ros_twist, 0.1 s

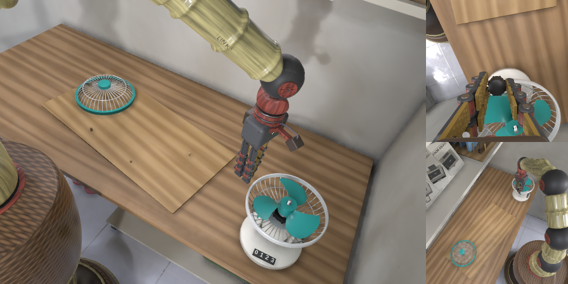R 284 -557 240, 0 2 -100, 87 -50 -1, 28. Camera -257 -541 866, 68 11 -72, 28 -95 12

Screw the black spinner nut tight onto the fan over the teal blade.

twist: {linear: {x: -0.053, y: -0.225, z: 0.021}, angular: {x: -0.01, y: -0.01, z: 0.12}}
gripper: {position: 0.020}
